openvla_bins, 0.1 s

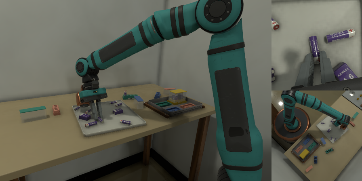R -168 114 778, 22 97 -4, -77 15 -62, 13. Camera 367, 6 -95 -29

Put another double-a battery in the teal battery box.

130 121 129 130 126 129 14
